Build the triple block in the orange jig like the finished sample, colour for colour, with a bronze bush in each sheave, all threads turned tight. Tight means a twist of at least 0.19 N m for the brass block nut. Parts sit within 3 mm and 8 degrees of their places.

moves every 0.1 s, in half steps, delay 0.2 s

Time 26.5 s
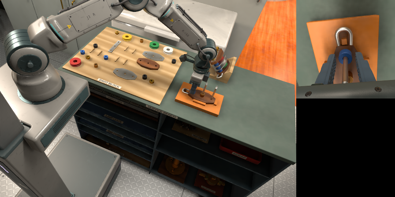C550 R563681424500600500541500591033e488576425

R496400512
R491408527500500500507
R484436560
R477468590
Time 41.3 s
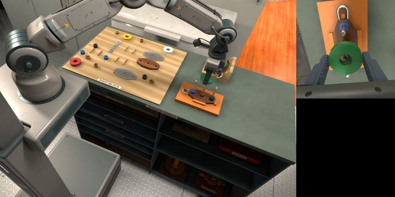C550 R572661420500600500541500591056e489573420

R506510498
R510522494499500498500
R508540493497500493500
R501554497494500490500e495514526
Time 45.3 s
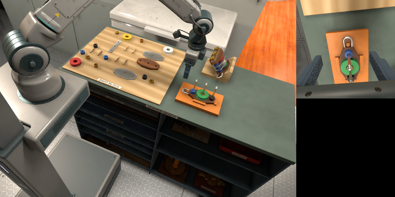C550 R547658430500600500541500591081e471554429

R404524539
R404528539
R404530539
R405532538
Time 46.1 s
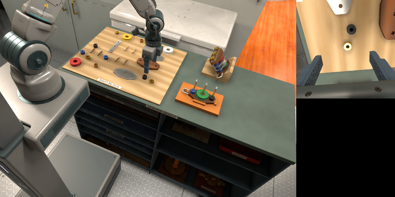C550 R506670446500600500541500591081e451543438

R411544536
R420546531
R433546526
R451538519
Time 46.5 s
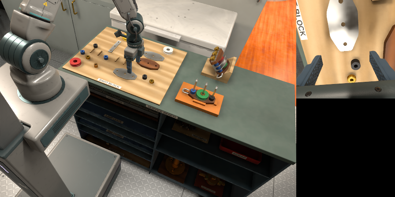C550 R487679453500600500541500591081e445544443

R471528513
R487514505
R496506501
R500500500
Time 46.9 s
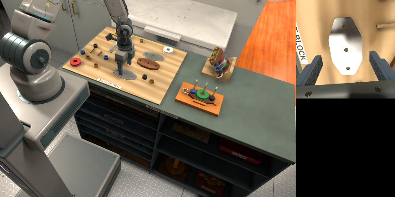C550 R479685456500600500541500591081e445546446

hold
R500502500
R501520502
R503536501
R503538501
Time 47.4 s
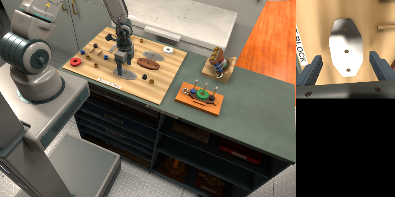C550 R479686456500600500541500591081e447547446

R501530502
R500518500
R500508500
hold
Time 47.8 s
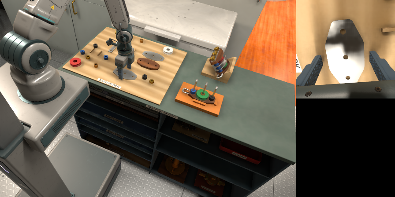C550 R479693456500600500541500591081e452552448

hold
R500500500500498500460
R500500500500498500460
R500500500500500500460
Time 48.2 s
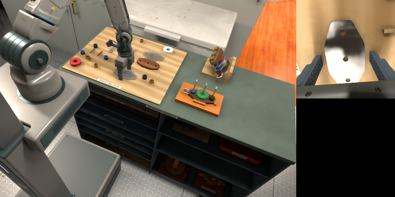C550 R480694456500600500541500591081e452552448

R500500500500500500490
R500498500500500500490
R500482500500500500490
R506460498
R526442490
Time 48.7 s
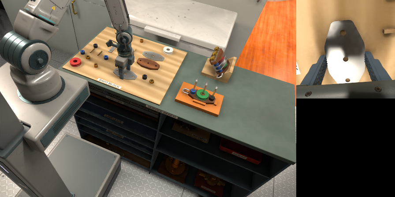C550 R480694456500600500540500592064e452552447

R550434479
R572438470
R585448465
R592460465
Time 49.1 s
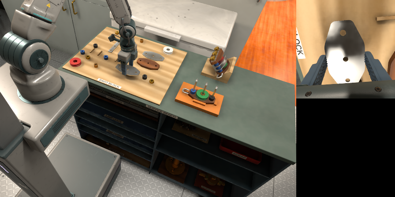C550 R487681453500600500540500592064e448545442

R593466464e530508484
R595468462
R595468462
R595470462
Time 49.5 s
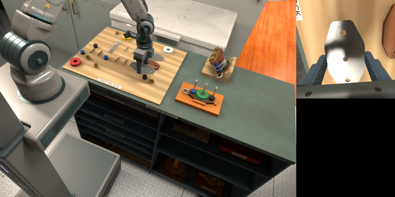C550 R506673446500600500540500592064e454546438

R595470462
R593470462
R595468462
R595470462
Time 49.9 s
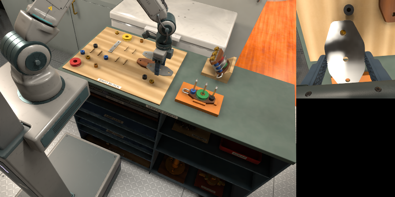C550 R527667438500600500540500592064e463549434

R595472462
R595476462
R595478462
R593486462
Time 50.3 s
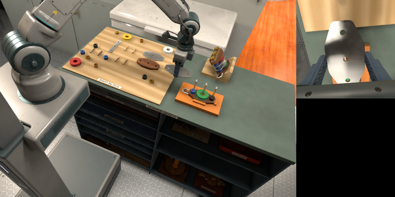C550 R547661430500600500540500592064e474557428

R590494466
R577504471
R562514476
R537520486
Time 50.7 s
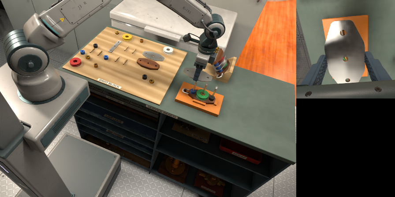C550 R567659422500600500540500592064e486569421

R517520494
R506512498
hold
hold
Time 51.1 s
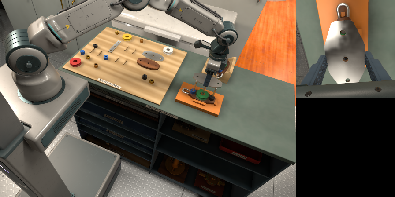C550 R574663419500600500540500591064e491575419

hold
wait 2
R500500500
R502504499
R501506497
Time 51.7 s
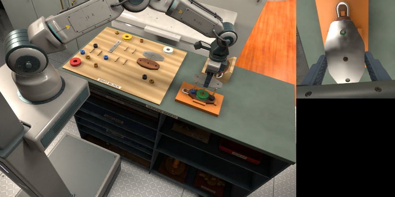C550 R574663419500600500540500592064e491575419

R499508498
R500508500
R500510500
R500506500
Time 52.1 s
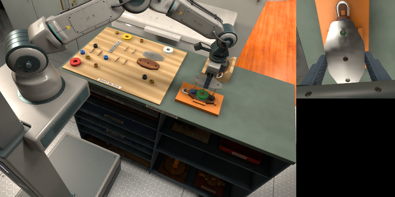C550 R574665419500600500540500592064e491577419

hold
hold
R498520501
R500542500
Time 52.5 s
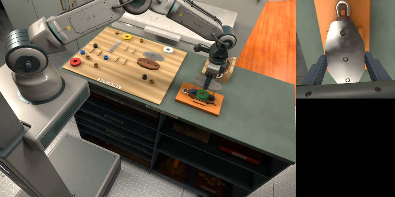C550 R574666419500600500540500592064e491577419

R500560500
R500562500
R499556498
R499542498500500500511
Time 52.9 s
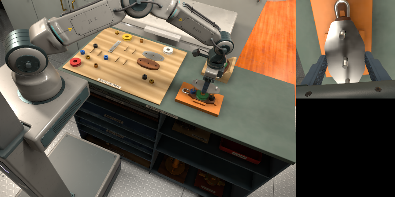C550 R574676419500600500540500592064e494583419

R500522500
R498508501
hold
R500496500
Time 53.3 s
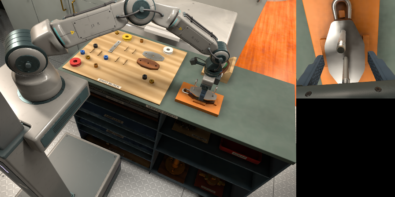C550 R574683419500600500540500592075e495587419

R500478500
R499454498e488476509
R497424499e485460506
R498404505
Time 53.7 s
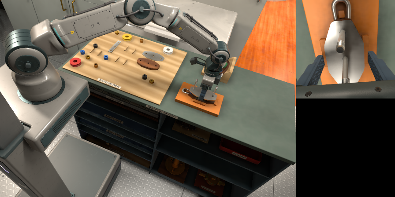C550 R574680419500600500540500592075e494584420

R488404519
R474420540500500500461
R457450566
R446478583
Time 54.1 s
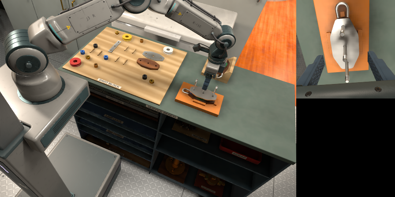C550 R572662422500600500540499591075e488572422

R439496592
R439504592
R439508592
R441512591500502500500
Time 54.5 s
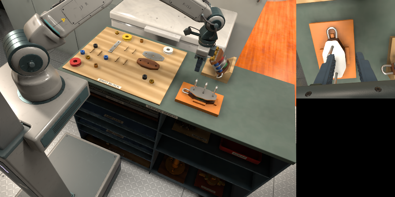C550 R562657437500600500540500592036e481566429

R439516592
R439518592
R441520591
R441522591
